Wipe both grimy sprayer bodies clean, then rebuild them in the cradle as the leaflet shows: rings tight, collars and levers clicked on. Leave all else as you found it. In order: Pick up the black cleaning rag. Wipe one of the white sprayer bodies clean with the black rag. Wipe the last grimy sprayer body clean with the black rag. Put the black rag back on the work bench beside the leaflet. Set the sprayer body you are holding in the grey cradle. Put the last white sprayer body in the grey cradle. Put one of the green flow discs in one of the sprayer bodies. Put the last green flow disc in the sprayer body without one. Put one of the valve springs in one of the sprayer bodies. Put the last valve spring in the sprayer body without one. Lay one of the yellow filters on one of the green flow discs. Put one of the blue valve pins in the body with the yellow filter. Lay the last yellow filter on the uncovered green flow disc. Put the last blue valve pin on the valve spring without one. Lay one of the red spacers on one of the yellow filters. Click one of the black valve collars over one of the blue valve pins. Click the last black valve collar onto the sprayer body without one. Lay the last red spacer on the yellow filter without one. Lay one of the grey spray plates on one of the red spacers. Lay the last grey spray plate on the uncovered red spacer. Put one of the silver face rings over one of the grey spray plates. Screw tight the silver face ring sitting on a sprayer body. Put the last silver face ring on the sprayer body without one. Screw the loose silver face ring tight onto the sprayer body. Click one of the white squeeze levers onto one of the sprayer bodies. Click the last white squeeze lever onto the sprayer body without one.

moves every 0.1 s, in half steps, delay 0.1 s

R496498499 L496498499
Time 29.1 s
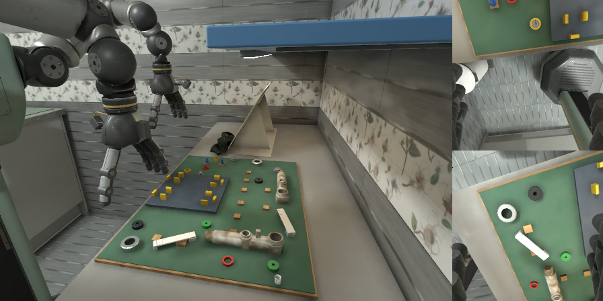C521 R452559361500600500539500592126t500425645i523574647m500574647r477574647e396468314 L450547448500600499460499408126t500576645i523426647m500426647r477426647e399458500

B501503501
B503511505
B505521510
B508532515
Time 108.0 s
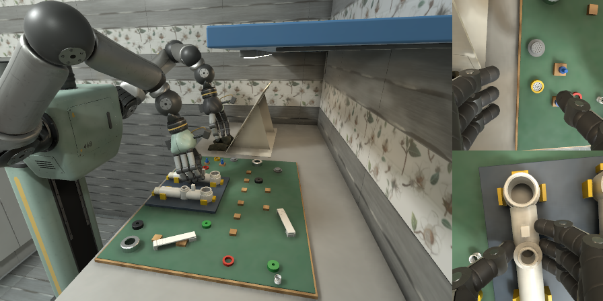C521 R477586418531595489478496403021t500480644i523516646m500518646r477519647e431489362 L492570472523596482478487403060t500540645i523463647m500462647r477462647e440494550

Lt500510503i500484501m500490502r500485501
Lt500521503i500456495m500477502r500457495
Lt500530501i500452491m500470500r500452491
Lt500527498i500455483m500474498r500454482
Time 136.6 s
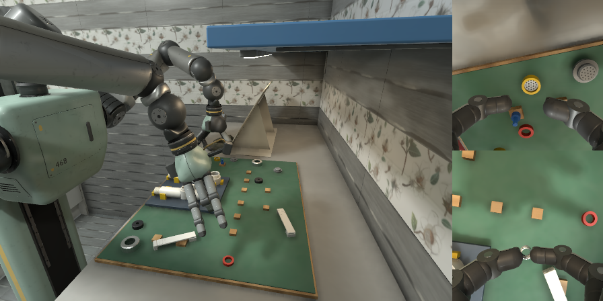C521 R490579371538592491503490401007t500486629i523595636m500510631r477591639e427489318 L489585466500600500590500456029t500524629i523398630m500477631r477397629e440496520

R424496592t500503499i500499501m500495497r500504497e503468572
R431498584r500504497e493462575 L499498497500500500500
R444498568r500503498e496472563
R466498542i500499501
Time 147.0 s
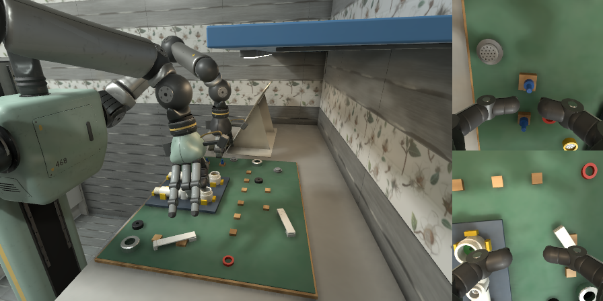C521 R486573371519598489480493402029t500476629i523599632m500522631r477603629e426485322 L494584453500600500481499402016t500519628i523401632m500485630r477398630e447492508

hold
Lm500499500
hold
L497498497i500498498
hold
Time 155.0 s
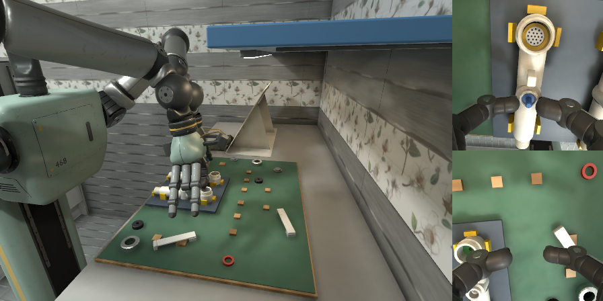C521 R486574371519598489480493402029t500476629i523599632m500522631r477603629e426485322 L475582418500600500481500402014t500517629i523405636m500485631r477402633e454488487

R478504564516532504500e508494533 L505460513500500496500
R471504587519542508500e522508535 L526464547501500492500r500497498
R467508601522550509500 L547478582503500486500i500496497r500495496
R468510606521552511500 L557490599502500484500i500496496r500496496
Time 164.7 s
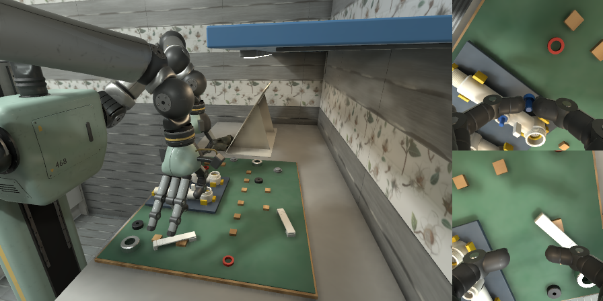C521 R481575360510599496463500407033t500474629i523601631m500525631r477602629e419484314 L476575430500600501589500545006t500514629i523414641m500490631r477414642e449488498

R488492454489480491500 L480500384498466499500
R495496481493492495500 L480500384498466499500
L484506401498470499500
L487518430498476499500
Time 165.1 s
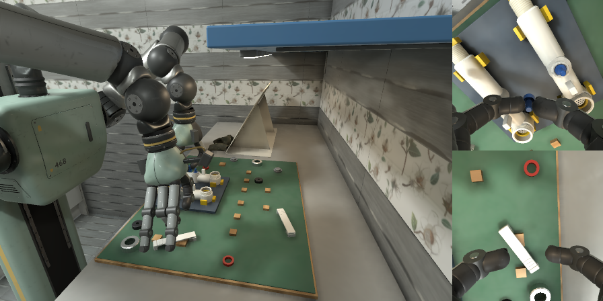C521 R479574349520597489480493402033t500474629i523601631m500525631r477602629e412481308 L471576401500600501573500569006t500514629i523414641m500490631r477414642e457488470

L491518459498484499500
L495510485
hold
hold
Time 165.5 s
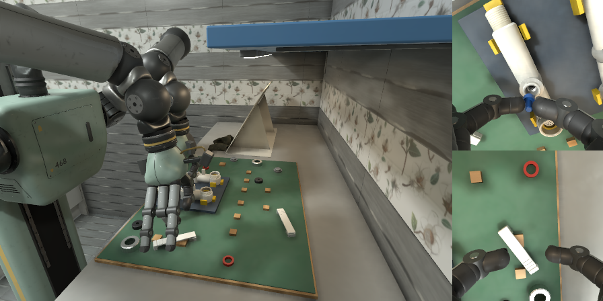C521 R479574349519597489480493402033t500474629i523601631m500525631r477602629e412481308 L470579393500600500565500576006t500514629i523414641m500490631r477414642e458490465

hold
hold
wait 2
R498500504
hold
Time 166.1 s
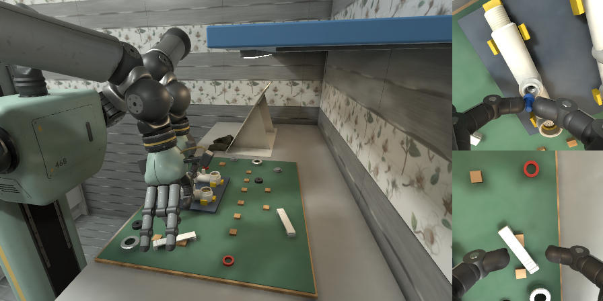C521 R479574349519597489480493402033t500474629i523601631m500525631r477602629e412481308 L470579393500600500566500576006t500514629i523414641m500490631r477414642e458490465

hold
hold
L496502505
L494506509
R497498501 L495508507e500500500
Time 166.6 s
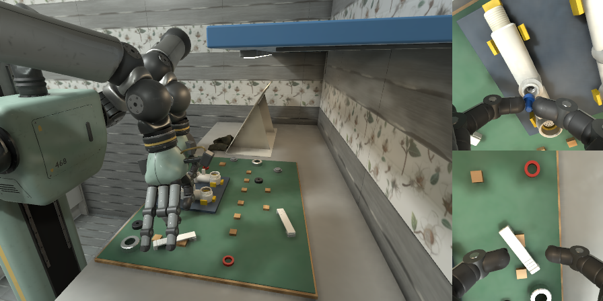C521 R479574350519597489480493402033t500474629i523601631m500525631r477602629e412481308 L470579393500600500566500575006t500514629i523414641m500490631r477414642e458490466

L498506504
L499504502
L499504502
L497504501
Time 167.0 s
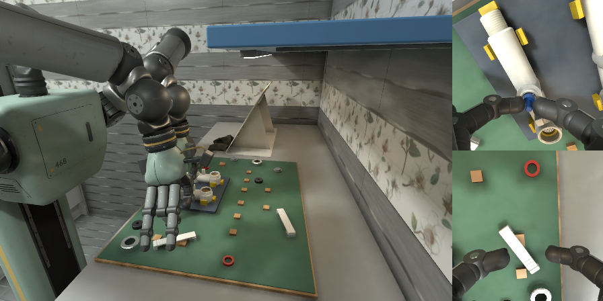C521 R479574350519597489480493402033t500474629i523601631m500525631r477602629e412481308 L469581394500600500566500575006t500514629i523414641m500490631r477414642e459490466

L497504501
hold
hold
hold
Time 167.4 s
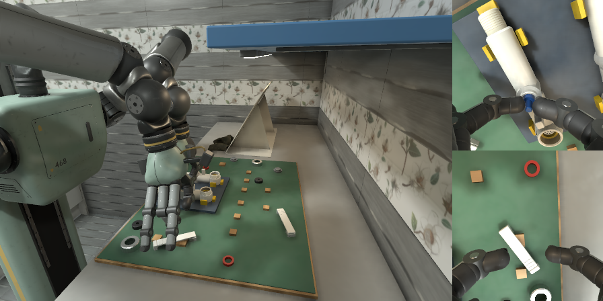C521 R479574350519598489480493402033t500474629i523601631m500525631r477602629e412481308 L469582394500600500566500575006t500514629i523414641m500490631r477414642e459490466

Lt500498499m500503499r500497498
Lt500499500m500501500r500499500
Lt500501500m500499500
hold
Lt500502500m500498500
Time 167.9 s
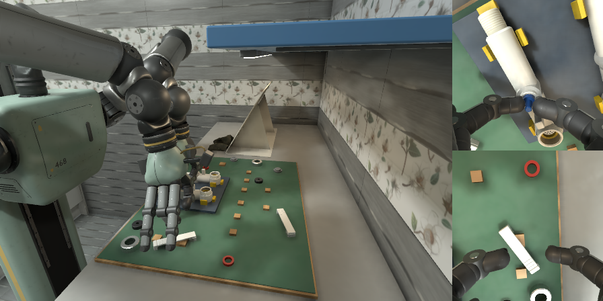C521 R479574350519597489480493402033t500474629i523601631m500525631r477602629e412481308 L469582394500600500566500575007t500514629i523414641m500490631r477414642e459490466

Lt500504500i500493495m500495500r500492495
Lt500503500i500490493r500490493
Li500490493
Li500490492r500492494
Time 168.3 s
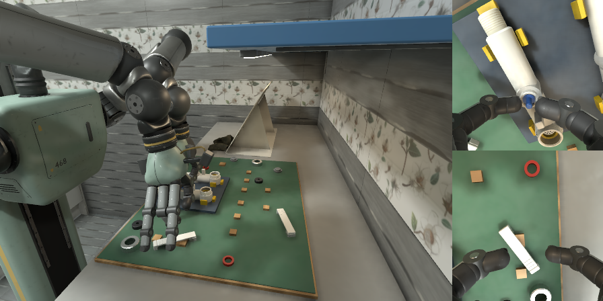C521 R479574350519597489480493402033t500474629i523601631m500525631r477602629e412481308 L469582394500600500566500575013t500517629i523409638m500486631r477409638e459490466

Li500493494r500493494
Lr500494495
Lr500496496
Li500498499
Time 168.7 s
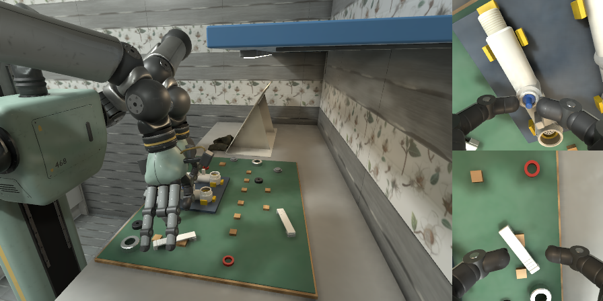C521 R479574350519598489480493402033t500474629i523601631m500525631r477602629e412481308 L469582394500600500566500575015t500518629i523398630m500485631r477400632e459490466

Lr500497497
Lr500497498
R484504508503506503500 L498488504500506500500t500503500m500497500
R459514522509518506500 L500468506500516500500t500506500i500499499m500493500r500497497
R435524538511530509500e501506492 L504462532500536500500t500506500
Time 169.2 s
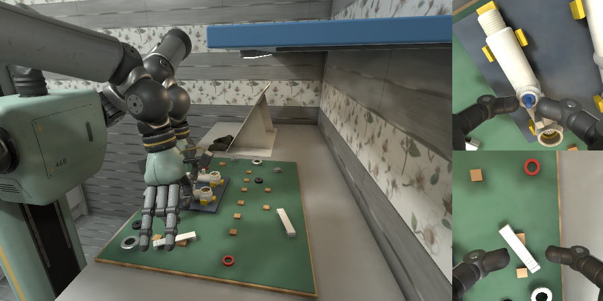C521 R477575351517598490476494403033t500474629i523601631m500525631r477602629e412482307 L469580394500600500568500573018t500519629i523399631m500483631r477399630e458489467

R416530548513538512500 L512474576500562500500i500498498
R410532552512540513500 L519488612500578500500
R412534553512542513500 L522496621500584500500e470490596
R418532547512538513500 L521498623502588501500
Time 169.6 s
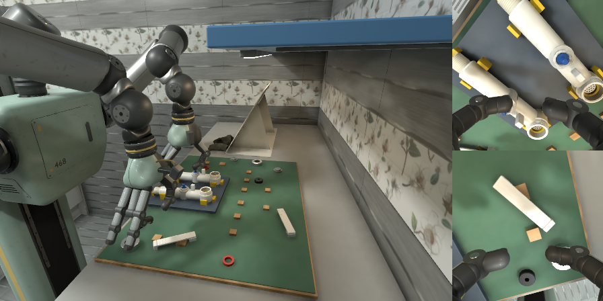C521 R458582361507600496450500414033t500474629i523601631m500525631r477602629e413485305 L473575412500600500594500533028t500523629i523399631m500478631r477398629e452485486

R434524536508528512500 L518498620502586501500
R457514521503518508500 L519506613502586501500
R483506510 L519518607503588499500e469514570
R497500503502500501500 L512534581503576499500e482516549
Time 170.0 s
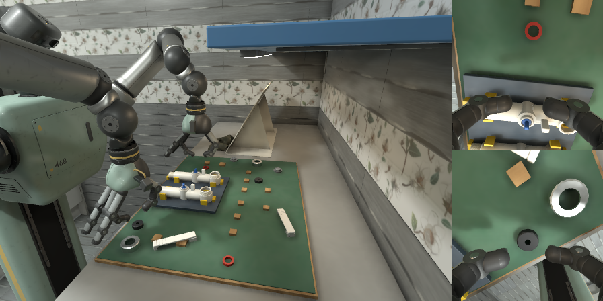C521 R446587368500600499434500425033t500474629i523601631m500525631r477602629e415487304 L478577438500600500595500468028t500524629i523399631m500478631r477397629e444487505

L506550543502558501500e504520523
L502546516502536501500e513516505
R499500497 L498522504501516498500
L498502499
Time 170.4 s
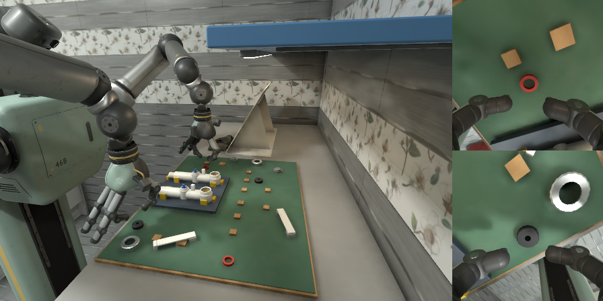C521 R446587368500600500435500424033t500474629i523601631m500525631r477602629e415487304 L479585447499600500577501436028t500524629i523399631m500478631r477397629e445491509

hold
L498498499500500500500
hold
hold
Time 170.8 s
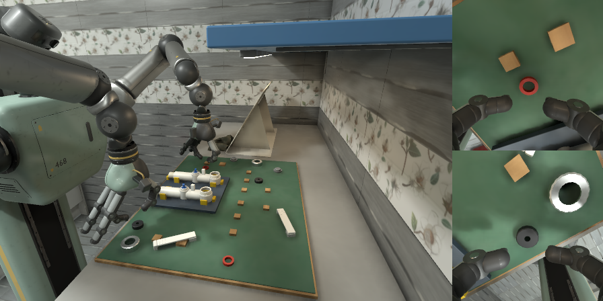C521 R446587368500600500435500424033t500474629i523601631m500525631r477602629e415487304 L479586447500600500575500434028t500524629i523399631m500478631r477397629e445491509

L497516501e514518502
L497532501e526534506
L499532502e523530503
L499524502
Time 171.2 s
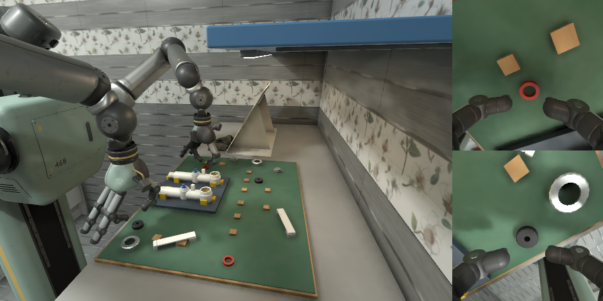C521 R446587368500600500435500424033t500474629i523601631m500525631r477602629e415487304 L479591447500600500576500434028t500524629i523399631m500478631r477397629e448496510

L496512498
L496502498
hold
hold
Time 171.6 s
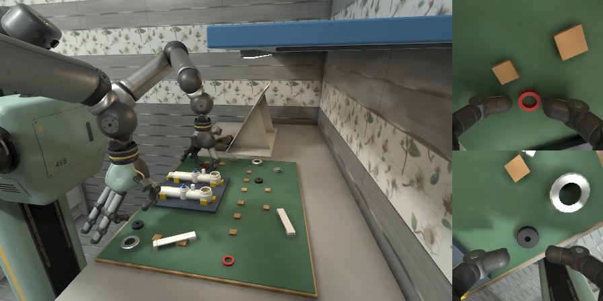C521 R446587368500600500435500424033t500474629i523601631m500525631r477602629e415487304 L479593447500600500576500434028t500524629i523399631m500478631r477397629e449497510

Lt500497500i500498498m500502500
Lt500494500m500506500
hold
Lm500506499
Lt500497500m500505499
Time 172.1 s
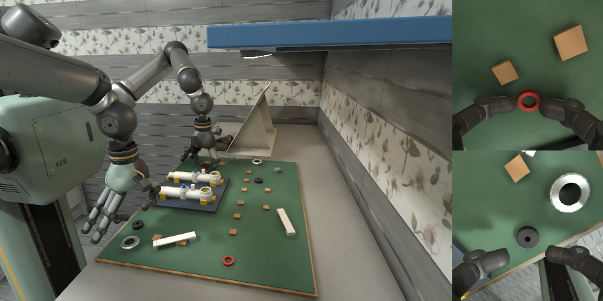C521 R446587368500600500435500424033t500474629i523601631m500525631r477602629e415487304 L480593447500600500576500435019t500519629i523400631m500483631r477397629e449497510

hold
Lt500501499i500498498m500502499
Lt500499498i500501500m500505497r500504504
Li500504503r500506505
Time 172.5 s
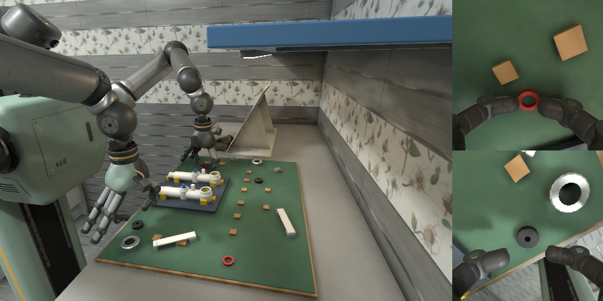C521 R446587368500600500435500424033t500474629i523601631m500525631r477602629e415487304 L480593447500600500576500434016t500519629i523401632m500485630r477398629e449497510

Lt500497498i500505504m500505498r500506505
Li500503503r500506505
Li500503502r500506505
Lr500507505
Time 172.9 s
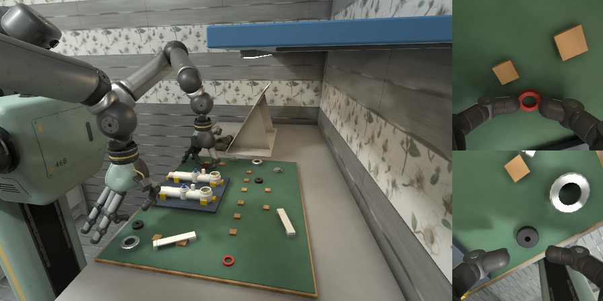C521 R446587368500600500435500424033t500474629i523601631m500525631r477602629e415487304 L479593447500600500576500435016t500519629i523405636m500485630r477404635e449496510

L498496499500502500500i500503502r500504503
L499476497500508500500i500506504
L502454490500520500500i500506504r500503502
L514446456501544498500
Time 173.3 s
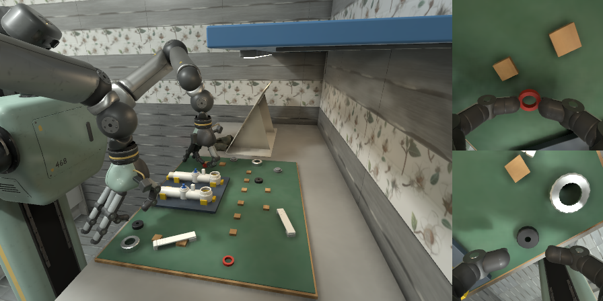C521 R446587368500600500435500424033t500474629i523601631m500525631r477602629e415487304 L480588446499600500570501429016t500519629i523410639m500485630r477408638e448494509

L526452415501566498500
L535468389500574500500i500502501r500502501e529464393
L536480385499570502500e527474386
L531486403500556500500e521486401
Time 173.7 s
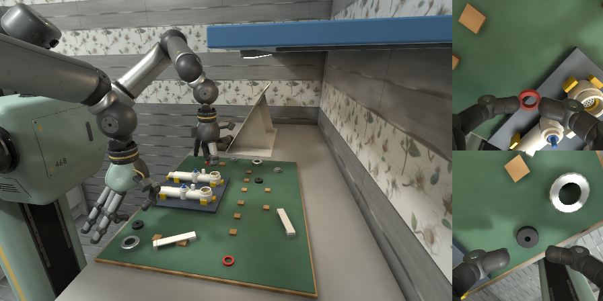C521 R446587368500600500435500424033t500474629i523601631m500525631r477602629e415487304 L487580424499600501525501403016t500519629i523413641m500485630r477411640e453487488

L520490430498538499500i500502501r500503501e513494430
L509494463498520499500
Li500503501r500504502
Lr500504502
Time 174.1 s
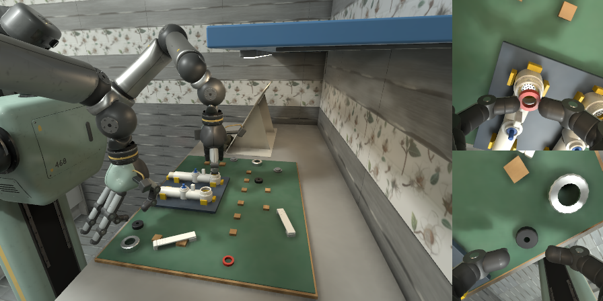C521 R446587368500600500435500424033t500474629i523601631m500525631r477602629e415487304 L490579414500600501507501400016t500519629i523416642m500485630r477415641e454485478

L498498504498500499500
L499498502
hold
R498502499
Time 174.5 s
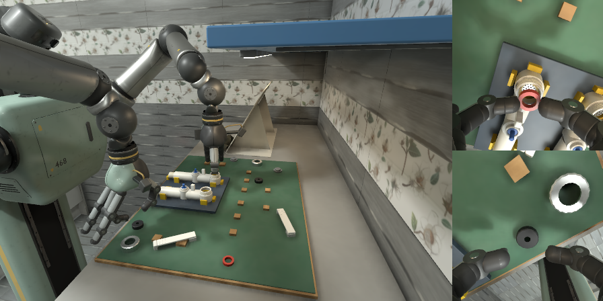C521 R446587368500600500435500424033t500474629i523601631m500525631r477602629e415487304 L490579415500600500507500400016t500519629i523417642m500485630r477418643e454486478

R496516498e507504505 L497504501
R496528498 L498508499
R498530499 L498508499
R497524501 L500506500
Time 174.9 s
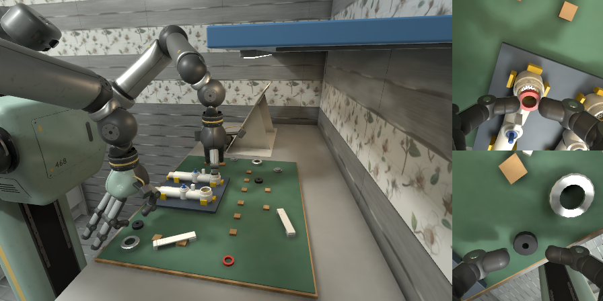C521 R446592367500600500435500424033t500474629i523601631m500525631r477602629e417489304 L490581415500600500507500400016t500519629i523417642m500485630r477418643e455486478

R497514501 L497506501
R497502501 L497504501
L497502501
hold
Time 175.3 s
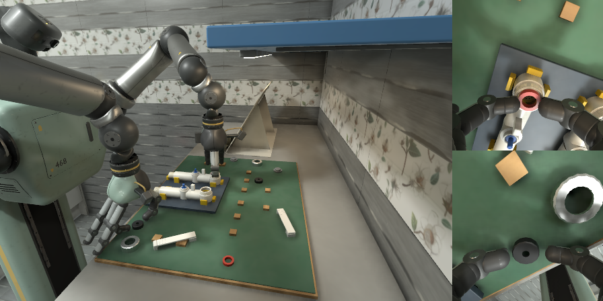C521 R446594368500600500435500424033t500474629i523601631m500525631r477602629e418490304 L490582415500600500507500400016t500519629i523417642m500485630r477418643e455487478

hold
hold
Rt500504500i500502498m500496499 Lt500498499m500503499
Rt500505500m500495499 Lt500500501m500501500
Rt500505500m500495500 Lt500501500m500499500
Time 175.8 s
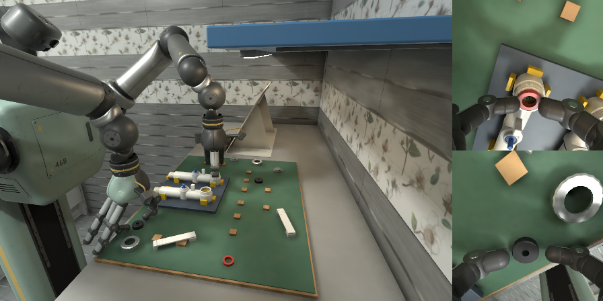C521 R446594368500600500435500424032t500474629i523601631m500524631r477602629e418490304 L490582415500600500507500400016t500519629i523417642m500485630r477418643e455487478

Rm500495500
Rt500502500m500495500 Lt500502500m500498500
Rt500502500m500495500 Lt500504500i500491495m500495500r500491495
Rt500503500m500497500 Lt500503500i500486491m500495500r500485491
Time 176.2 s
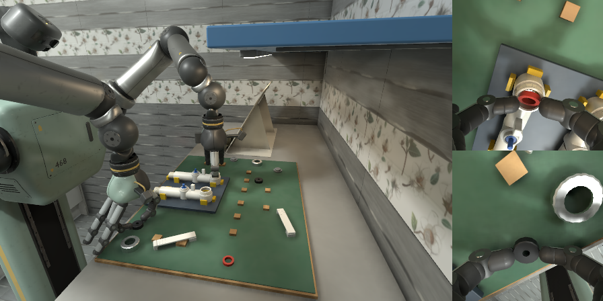C521 R446593368500600500435500424022t500479629i523600631m500518630r477602629e418490304 L490582415500600500507500400018t500520629i523417642m500485630r477418643e455487478

Rt500500499m500499499 Lt500501500i500485490r500484490
Rt500502498i500500499m500496497r500498502 Li500490492r500489492
Ri500497503m500495497r500495505 Li500493495r500493494
Rt500503498i500495504m500494498r500493506 Li500496497
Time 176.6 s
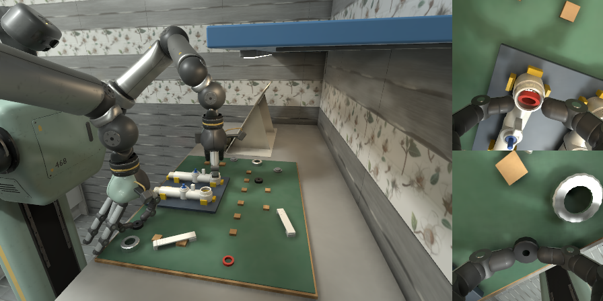C521 R446593368500600500435500424020t500479629i523599633m500516630r477601630e418490304 L490582415500600500507500400025t500522629i523402632m500480631r477401632e455487478

Ri500495504r500493505 Li500497498r500496497
Ri500496503r500494505
Ri500496503m500495498r500495504 Li500499499
Rr500494504 Lr500499499
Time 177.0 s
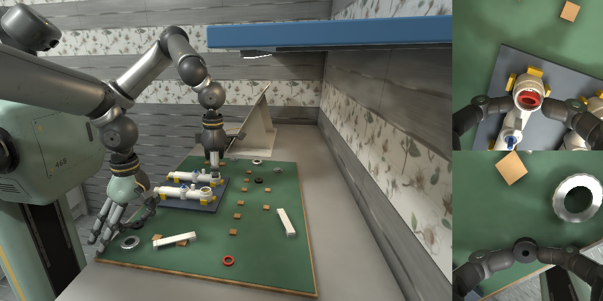C521 R446593368500600500435500424020t500479629i523594636m500516630r477594637e418490304 L490582415500600500507500400025t500522629i523398630m500480631r477398630e455487478

Rr500497502 L497494501t500503500m500496500
L497484501t500507500m500493500
Rr500499501 L498476499496500498500t500510500m500490500
L499474497490500498500t500512503i500498498m500489503
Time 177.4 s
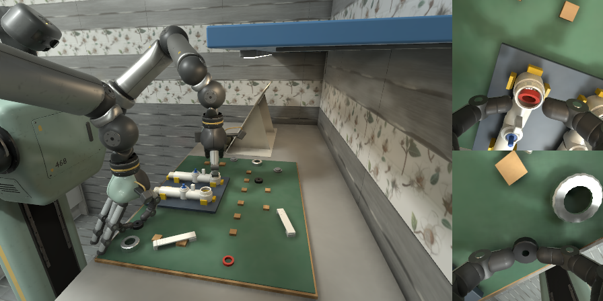C521 R446593368500600500435500424020t500479629i523593637m500516630r477590639e418490305 L490580415500600500507500400033t500526629i523399631m500475631r477397629e454486479

L500478496483500500500t500513508m500488508
Rr500502499 L502480490479500498500t500513512m500488512
L502486484481500499500t500509511m500491511
L501490481483500500500t500505508m500495507
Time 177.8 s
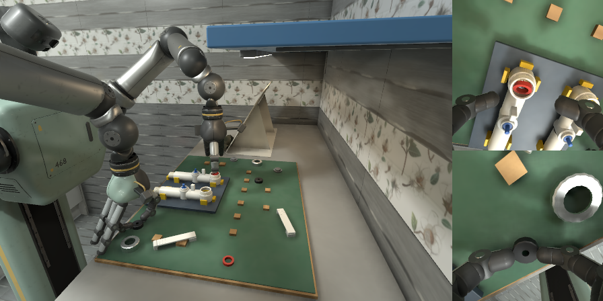C521 R446593368500600500435500424020t500479629i523593637m500516630r477589640e418490305 L491575412501599487507487401062t500540638i523399631m500460641r477397629e454488488

L500494478483500500500
L501494477484500498500
L502494479484500498500
L502492479486500498500t500499499
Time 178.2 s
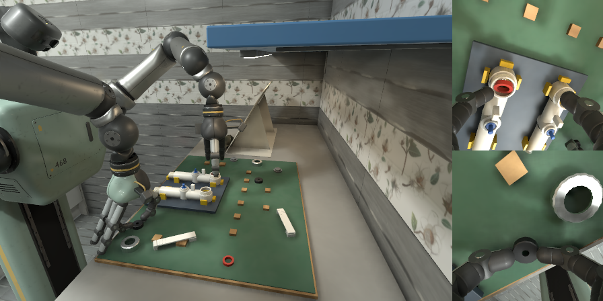C521 R446593368500600500435500424020t500479629i523593637m500516630r477590640e418490305 L491574407502597475506475403070t500544644i523399631m500457645r477397629e455491493

L502494486492500499500t500500499
L499498491
Lt500501500
hold
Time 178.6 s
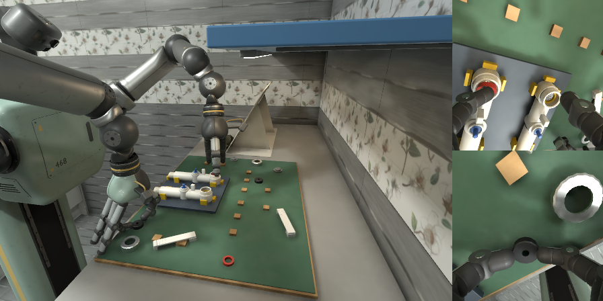C521 R446593368500600500435500424020t500479629i523593637m500516630r477590640e418490305 L492573404503595470506470405069t500544643i523399631m500457645r477397629e455492493

hold
L499500502
L500506500
L498510499499498502500
L498510499
